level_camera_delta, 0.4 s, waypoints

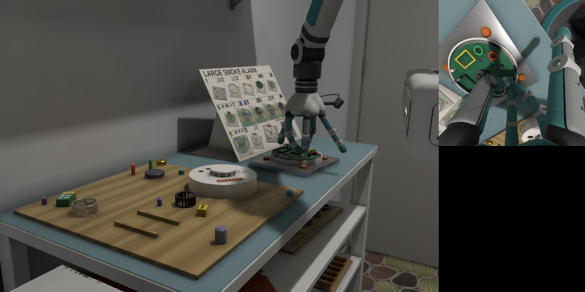R 228 259 1070, 0 100 -1, -66 -1 -75, 9, tips 0 -12 146, 100 -33 140, 8 10 146, -7 10 147, -89 -29 145. Base. Camera 326, 0 23 97, 100 0 0

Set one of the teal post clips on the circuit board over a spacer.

R502504504501500500491t500509495i500500500m496494496r505492495l500500500
